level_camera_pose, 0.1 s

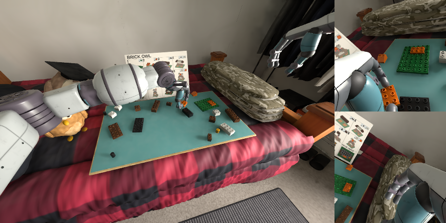R 456 165 450, 0 100 0, -16 0 99, 45, tips 22 25 153, 34 90 155, 10 91 154. L 96 416 523, 18 98 -9, -51 1 -86, 25, tips 25 -27 134, 25 -88 136, 9 -56 79. Camera 479, 0 68 74, 100 0 0
R614541362500600500484500599045t500500500i500500500m500500500 L524604381518598491449501414025t500500500i500500500m500500500

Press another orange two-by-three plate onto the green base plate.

L530604382520598495464502407010t500496498i501506498
